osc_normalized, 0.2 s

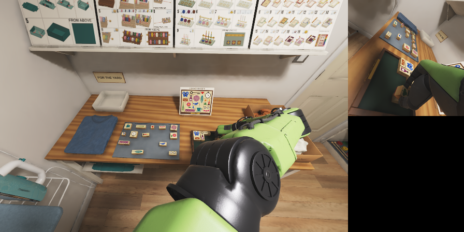R 135 -612 92, 6 -12 -99, 94 34 1, 12, tips 14 26 125, 15 63 125, 7 44 72, -10 40 63. Base. Head -52 49. Camera 98 -62 830, 41 -52 -75, -78 -62 0

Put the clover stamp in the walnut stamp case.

[-0.064, -0.050, -0.004, -0.090, -0.067, 0.130, 1.00, 0.000, 0.000, 0.000, 0.000, 0.000, 0.000, 0.000, 0.000, 0.000, 0.000, 0.000, 0.000, 0.000, 0.000, 0.000, 0.000, 0.000]
